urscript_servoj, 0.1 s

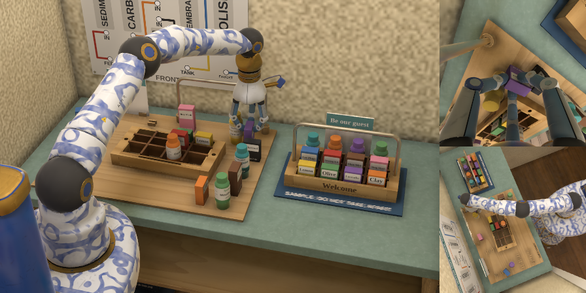R joints 5 64 -41 55 39 72 135, 628 -241 81, 0 0 -100, -100 -8 0, 19, tips 0 -17 145, 16 8 146, -16 8 146. Torso joints 537. Base. Camera -830 -599 1091, 78 24 -58, 27 -96 -3
servoj([0.0932, 1.1088, -0.7242, 0.9679, 0.6728, 1.2638, 2.3604])
rq_move(220)
set_thumb([0.000, -0.017, 0.145])
set_index([0.016, 0.008, 0.146])
set_middle([-0.016, 0.008, 0.146])
set_torso([0.537])
set_base([0.000, 0.000, 0.0000])

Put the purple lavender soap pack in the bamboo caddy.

servoj([0.0936, 1.0570, -0.7376, 0.9322, 0.6467, 1.3414, 2.3731])
rq_move(247)
set_thumb([0.000, -0.003, 0.138])
set_index([-0.007, -0.004, 0.133])
set_middle([0.006, -0.003, 0.133])
